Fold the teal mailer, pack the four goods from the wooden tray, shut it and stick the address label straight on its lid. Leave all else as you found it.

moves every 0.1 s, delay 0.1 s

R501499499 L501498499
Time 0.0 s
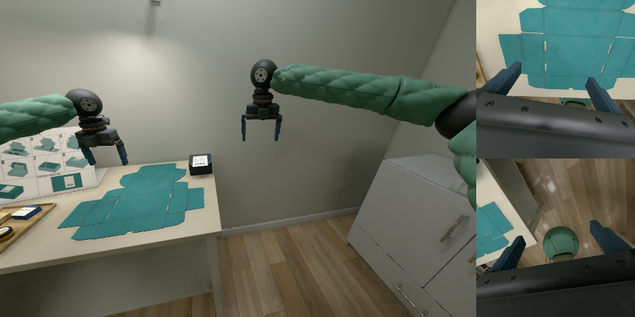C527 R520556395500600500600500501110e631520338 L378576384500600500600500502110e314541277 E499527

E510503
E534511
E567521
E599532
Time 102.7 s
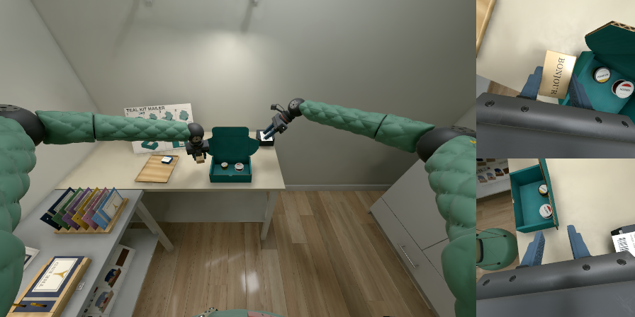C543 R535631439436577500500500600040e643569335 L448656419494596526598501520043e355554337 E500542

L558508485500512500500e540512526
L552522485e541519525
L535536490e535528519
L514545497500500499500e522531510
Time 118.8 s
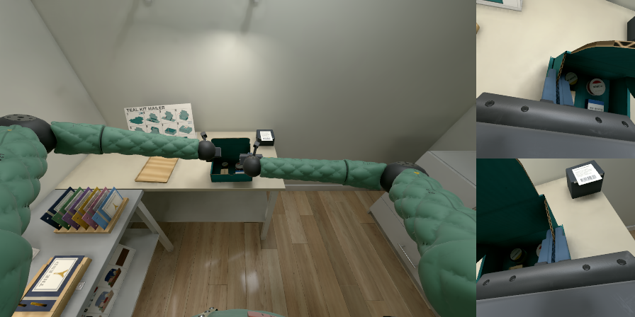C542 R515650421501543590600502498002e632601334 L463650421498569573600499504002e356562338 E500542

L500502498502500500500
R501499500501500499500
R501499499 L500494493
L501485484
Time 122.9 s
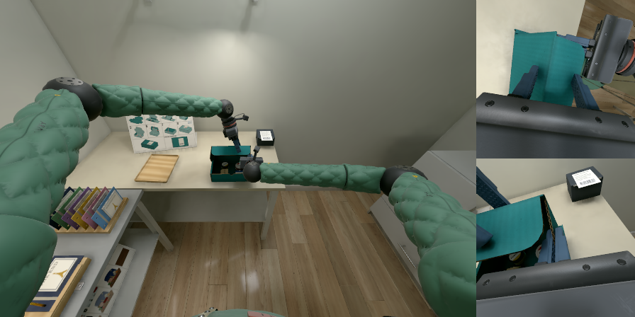C543 R515651420501539592600502498002e632604332 L500638418532592479501477403057e387545355 E500542

hold
hold
R499499498
R499502492
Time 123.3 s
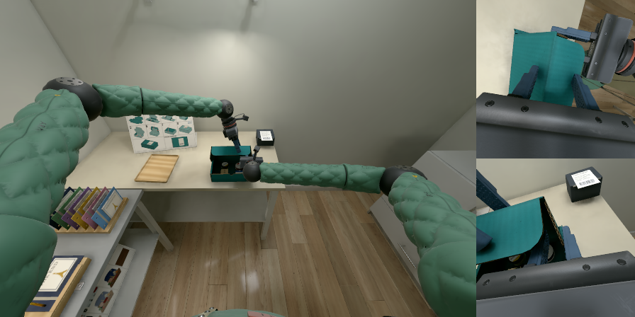C543 R515651420501539592600502498024e632604332 L500638418532592479501477403057e387545355 E500542

R499506483
R500509477e501507495
R501510475499500500500e502506495
R514510482491496503500e519493489
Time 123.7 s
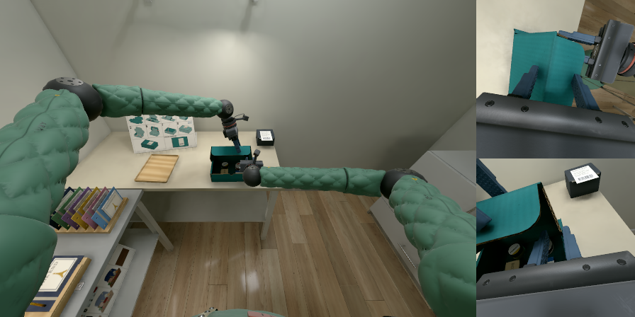C543 R515654414501539592600502498024e633606330 L500638417532592479501477403058e387545355 E500542

R531510489478491508476e540476480
R537507505472489511500e543462482
R529507518472489511500
R519508529474489510500
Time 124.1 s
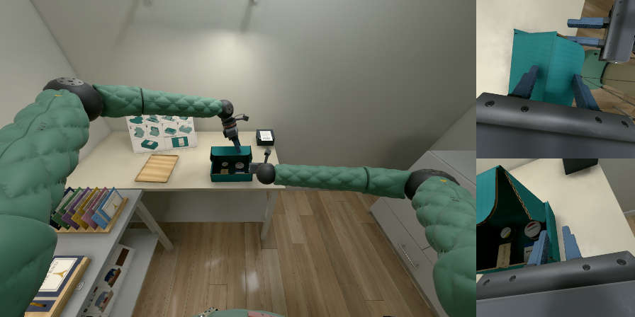C542 R525659411489560579599511506021e646598323 L500638418532592479501477403057e387545355 E500542

R509507533477490510500 L498501500
R503504534479491509500
R501503535479492508500e480495520
R500504535479492508500e473518517
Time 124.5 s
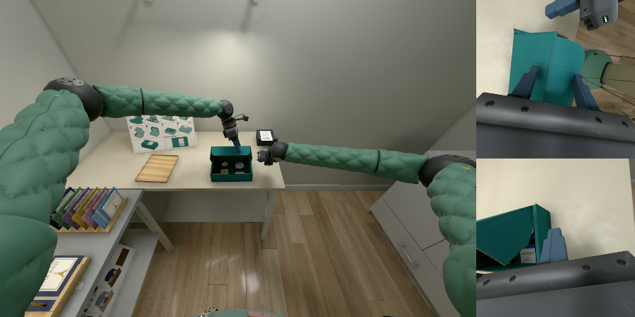C543 R530663424469580552595528513000e648585327 L500638418532592478501477403058e387545355 E500542

R498507534478491509500e464535517
R495507533478491509500e454533523
R484511529476490509500
R473512526475490510500
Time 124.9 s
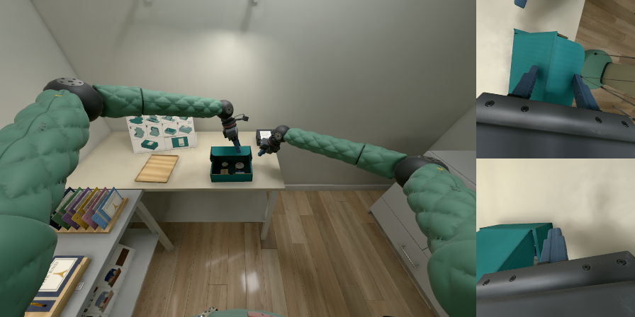C543 R530666439454587520589544513000e636595333 L500638418532592478501477403058e387545355 E500542

R464512515475490510500
R460510504475490510500
R460508497478491509500 L499501500503500500495
R463507494484493506500 L500506501510500501500
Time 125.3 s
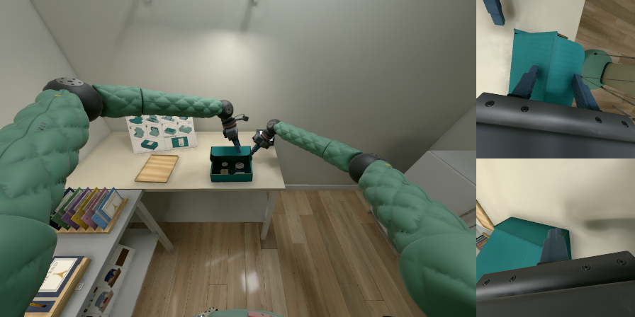C543 R517672447442579480579560506000e607602346 L500638417532592478501477403058e387545354 E500542

R470506492490496503500 L501510502516499501494e503496501
R479504490e464503508 L502511501518499501500
R487503489 L502513499518499501497
R493502490 L502515497519500501500
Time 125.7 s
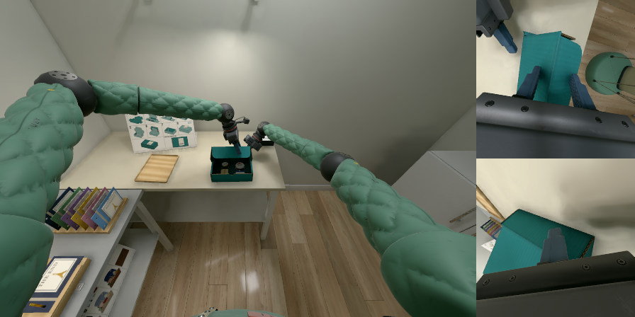C543 R504675444439570463575566501000e590606350 L501641418531595496502495400050e386540353 E500542

R496502491 L501518493518500501500
R499500495500500500500 L501521489515500501500
L500524486513500501500
L500520488513500500500e499519502
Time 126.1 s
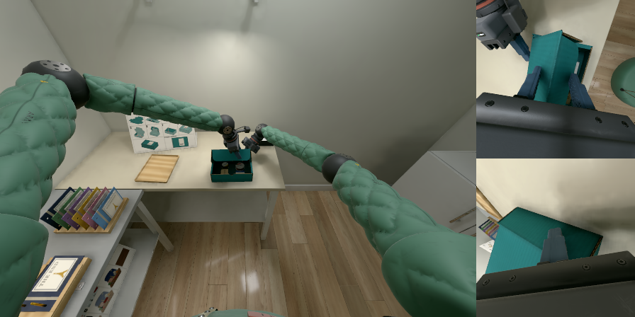C543 R502676441439570464575566501000e591607350 L501647417530593521502521402048e385535353 E500542

L499518489514500500500e491533500
L499519489516500500500e492537500
L500519490515500500500e494534500
L500519490510500500500e499531501
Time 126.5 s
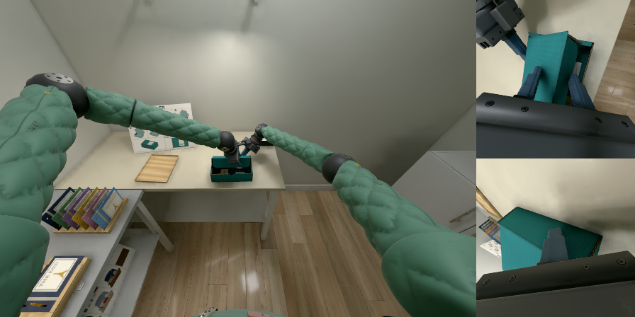C543 R502676441439570463575566501000e591607350 L501655412530586540502542409048e381543352 E500542

L500516491505500499500e501525501
L500509494
hold
hold
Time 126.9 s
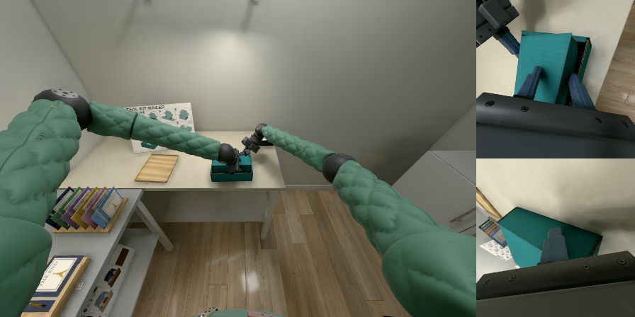C543 R502675441439570463575566501000e591606350 L501660409531582548502550414048e379551351 E500542

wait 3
R500498498
hold
R500498498
hold
hold
R505489501500500500530 L500501496497500501511
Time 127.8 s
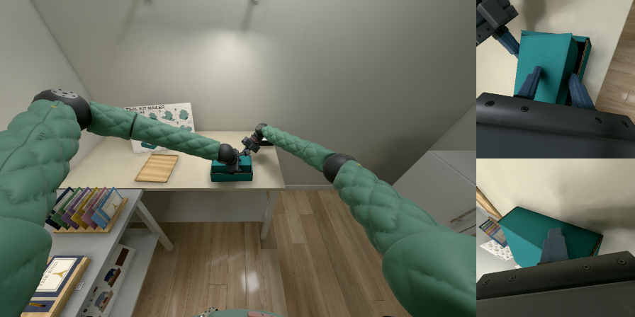C543 R502675441439570464575566501000e592606350 L501660409531582548502550413048e379551351 E500542

R509479503501499500500 L500502493494500501522
R514470506504497498500e496482508 L501502491493499501500
R516467507508495495500e500476509 L501502491492499500500
R520465511514492491500 L500505491489500500500
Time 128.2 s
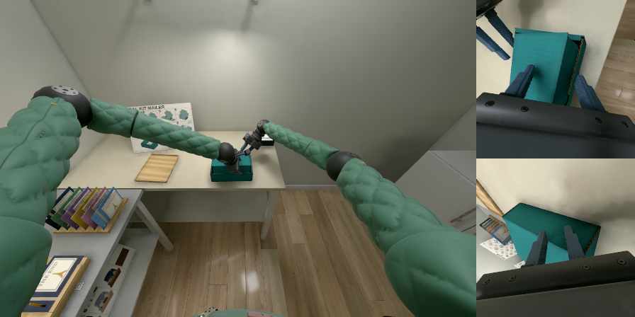C543 R505669442440572464576565504030e595603350 L501661407530585543502544410070e381549352 E500542

R521469514518489488500 L500509491485500500500
R523475519520487487500 L501510492485500500500
R524481524521487487500 L501510494487500500500
R525487527522487486500 L500512496491500500500e513509506
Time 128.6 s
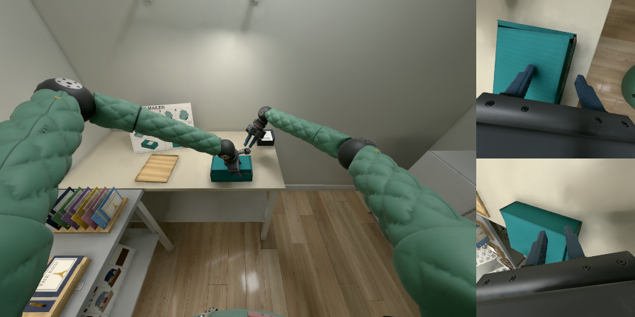C543 R514656449457587476582549529030e601590353 L501665404530592527502527404070e384545354 E500542

R525490528521487486500 L500511497494500500500e511510505
R525491529521487487500e492482507 L500507498
R526493529521487487500 L500500498
R525491528521487487500 L498484500498500500500
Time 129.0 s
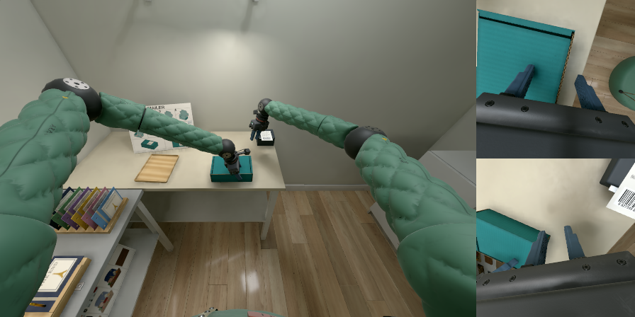C543 R525653461478598499580519557030e604580354 L501669403530594518503518402070e387545354 E500542

R525493528521487487500 L496468504496500500460
R525492529522487486500 L489461513495500500460
R525492528522488486500 L483465522495500500460e491499496
R526492527521488487500 L479472527495500500460e492505497
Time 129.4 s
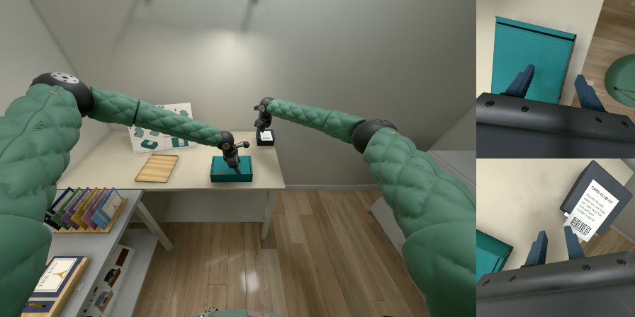C543 R535650474495596526568484572030e608574354 L499659406530594513503513401066e383541352 E500542

R527494523521487487500 L478474531495500500460e494508498
R523497503522487487500 L477476530495500500470e496510499
R515500478521487487500 L480479527496500500500e500510501
R509501464521487487500 L484480522496500500500e502511502
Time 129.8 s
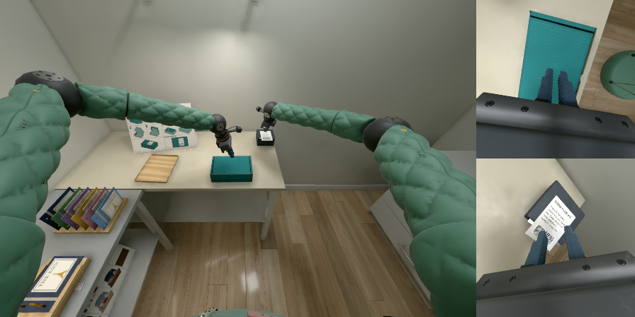C543 R546648482505584555548450572030e616571351 L490648418530595506502505400000e378540350 E500542

R503502459521487487500 L487485516496500500500e504512503
R499505461521487487500 L493492508e506512504
R498504465522487487500 L497497503499500500500e507509504
R499504471521487487500
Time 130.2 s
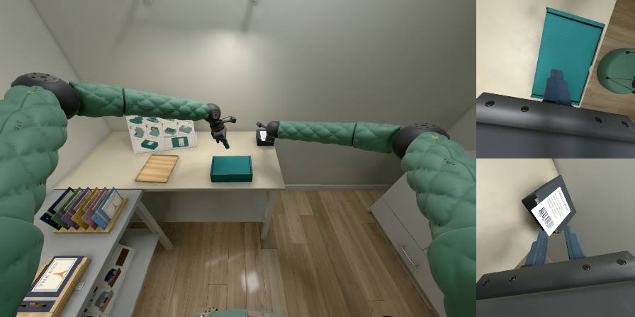C543 R548649467506562578522423559030e632572342 L484642426531595501502500400000e376541350 E500542

R500503477519488488500
R499501487513492492500
R499500495
hold
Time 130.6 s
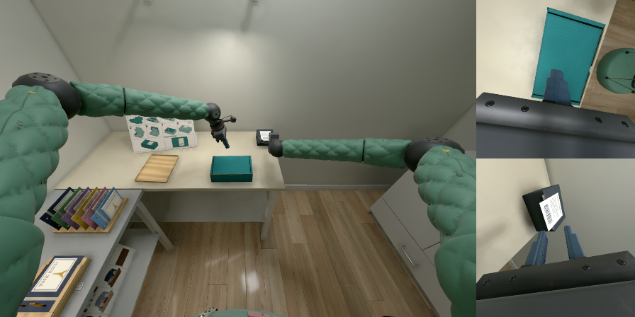C543 R548651458500539592500408539030e640579335 L484642427531595501502500400000e377541350 E500542

hold
hold
hold
R499498499 L499498498
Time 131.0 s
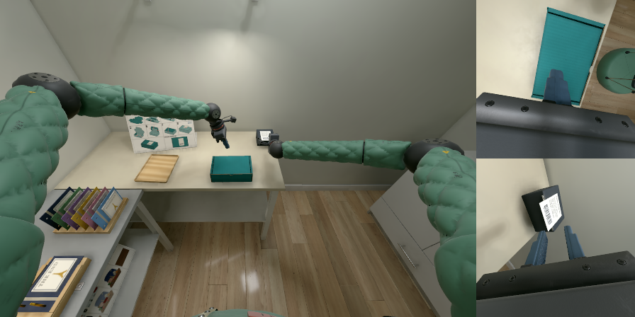C543 R548651458500538592500408538030e640580335 L484642427531595501502500400000e377541350 E500542

L498498498
hold
hold
hold
R499509506506500500495e486516506
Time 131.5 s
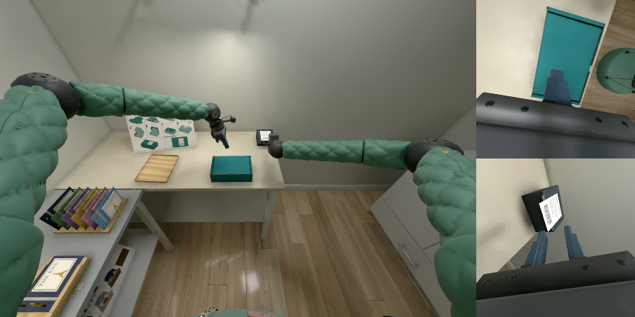C543 R548651458500538592500408538030e640580335 L484642427531595501502500400000e377541350 E500542

R499519514512500500500e479530507
R499525517515500500500
R499523518516500500500
R499521520516500500500
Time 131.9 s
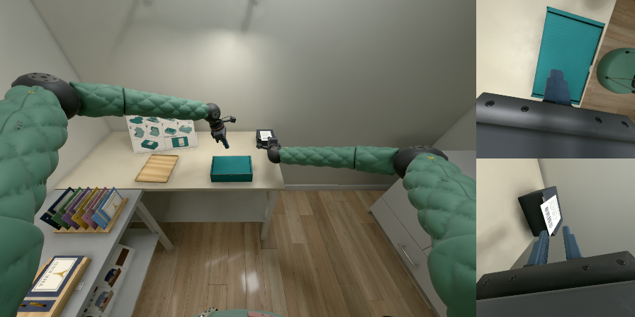C543 R548657463500525597500403525025e636588336 L484642427531595501502500400000e377541350 E500542

R498516523515500500500e465534509
R499508523512500500500e466524511 L499498498
R500503522509500500500e469518511
R500500518505500500500
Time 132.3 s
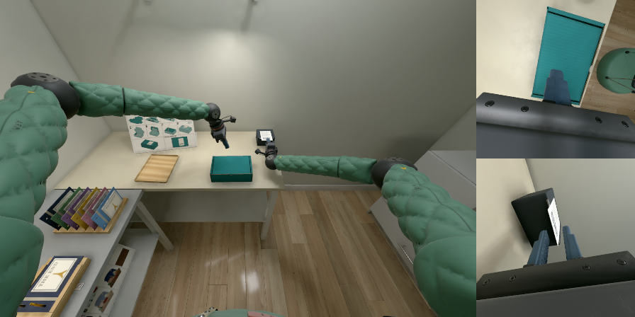C543 R548665473500505600500400505025e626601337 L484642426531595501502500400000e377541349 E500542

R499499513
R500497506
R500498501
hold
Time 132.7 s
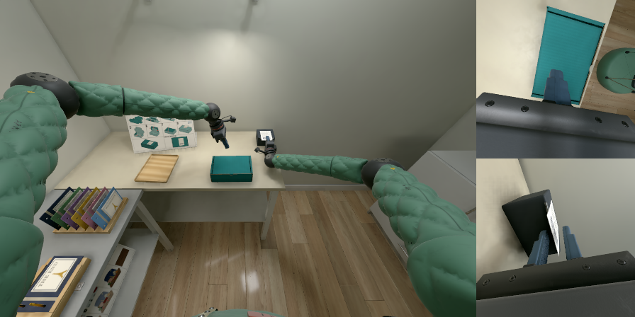C543 R548665479500501600500400501025e621603339 L484642426531595501502500400000e377541349 E500542

R500498499500501500475
hold
R499499499
hold
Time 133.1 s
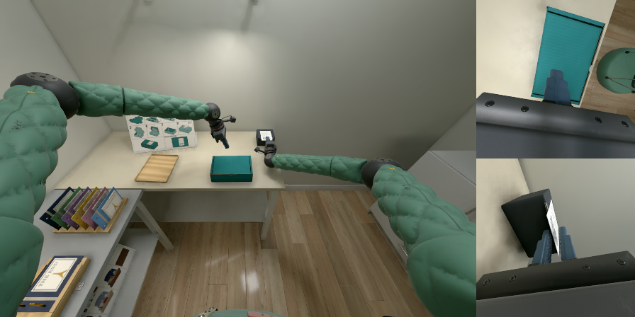C543 R548665479501501600500400501004e621603339 L484642426531595501502500400000e377541349 E500542

hold
hold
R499496496
R499492491499499500500
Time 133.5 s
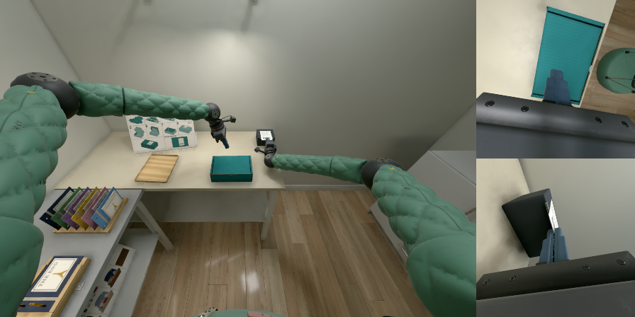C543 R548665479501501600500400501000e620603339 L484642426531595501502500400000e377541349 E500542

R500488484498499500500
R501485478498500500500e510493497
R500484473498500500500e512492496
R500483471498500500500e513493495
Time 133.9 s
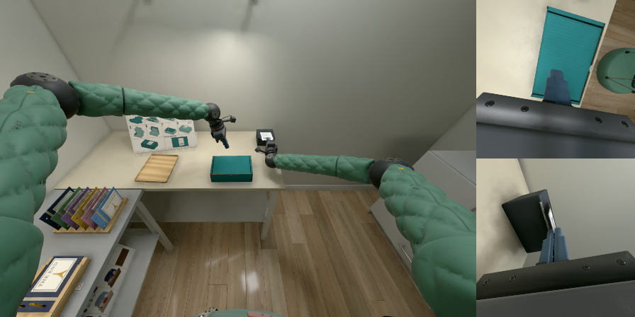C543 R548662474500503600500400503000e626600337 L484642426531595501502500400000e377541349 E500542

R499484471498500500500e513494494
R499485473498500500500e511494495
R499488479498500500500
hold
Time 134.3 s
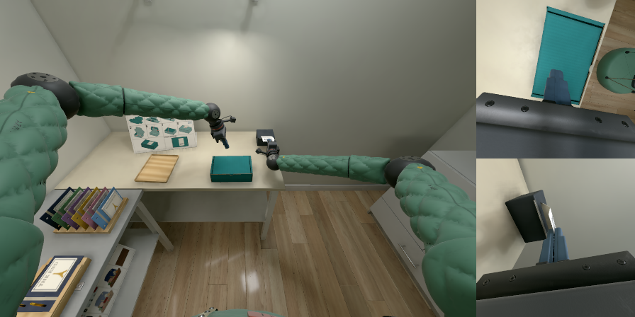C543 R548656462500507600500400507000e635595333 L484642427531595501502500400000e377541350 E500542

R500498498
hold
hold
R486494488
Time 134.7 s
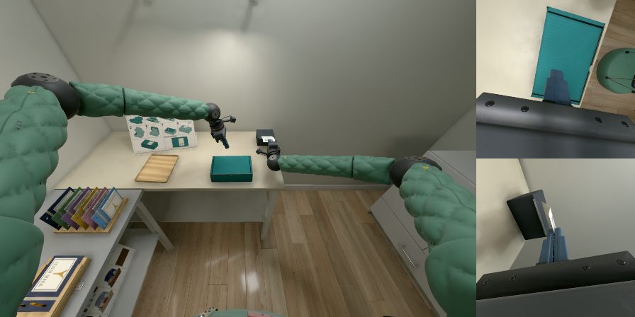C543 R548655460500508600500400508000e636595333 L484642427531595501502500400000e377541350 E500542

R471490477499500500500
R460488470e485504509
R458488468499500499500e482504511
R455489465e481506511
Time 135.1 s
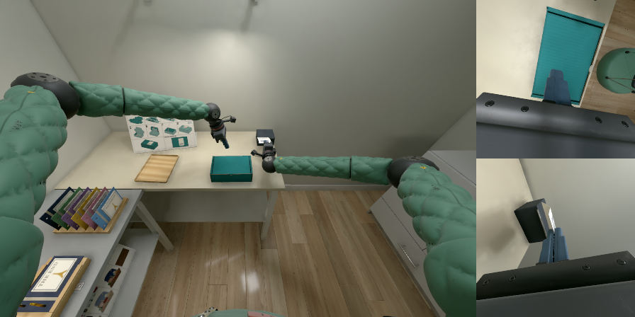C543 R538652452500509600500400509000e635595334 L484642426531595501502500400000e376541350 E500542

R456491464499500500500e480509510
R457493461e480510509
R458494460499500500500e478512509
R461497460e478514508
